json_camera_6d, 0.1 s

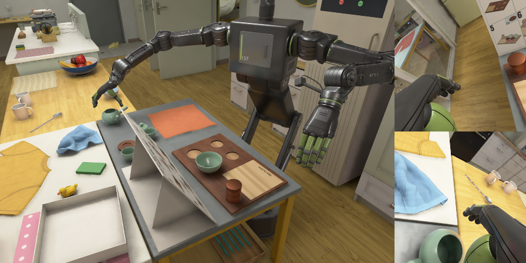R -457 -132 1362, 3 85 52, -100 2 2, 96, tips 16 -22 118, 22 116 119, 4 116 120, -12 116 117, -27 111 98. L 325 58 778, 3 85 53, 62 -43 66, 96, tips 15 12 123, 21 -104 125, 4 -106 126, -12 -107 122, -28 -104 102. Base. Camera 1444, -3 -85 -52
{"right": {"position": [-0.457, -0.132, 1.362], "rotation": [-0.007, 0.519, -0.855, -1.000, 0.021, 0.020], "gripper": 0.096, "thumb": [0.016, -0.022, 0.118], "index": [0.022, 0.116, 0.119], "middle": [0.004, 0.116, 0.120], "ring": [-0.012, 0.116, 0.117], "little": [-0.027, 0.111, 0.098]}, "left": {"position": [0.325, 0.058, 0.778], "rotation": [-0.783, -0.306, 0.541, 0.621, -0.429, 0.656], "gripper": 0.096, "thumb": [0.015, 0.012, 0.123], "index": [0.021, -0.104, 0.125], "middle": [0.004, -0.106, 0.126], "ring": [-0.012, -0.107, 0.122], "little": [-0.028, -0.104, 0.102]}, "base": [0.000, 0.000, 0.000]}

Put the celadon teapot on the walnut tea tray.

{"right": {"position": [-0.457, -0.127, 1.365], "rotation": [-0.007, 0.519, -0.855, -1.000, 0.021, 0.020], "gripper": 0.096, "thumb": [0.016, -0.022, 0.118], "index": [0.022, 0.116, 0.119], "middle": [0.004, 0.116, 0.120], "ring": [-0.012, 0.116, 0.116], "little": [-0.028, 0.113, 0.096]}, "left": {"position": [0.325, 0.058, 0.778], "rotation": [-0.783, -0.307, 0.541, 0.621, -0.429, 0.656], "gripper": 0.096, "thumb": [0.015, 0.012, 0.123], "index": [0.021, -0.106, 0.125], "middle": [0.004, -0.106, 0.126], "ring": [-0.012, -0.106, 0.122], "little": [-0.028, -0.104, 0.102]}, "base": [0.000, 0.000, 0.000]}
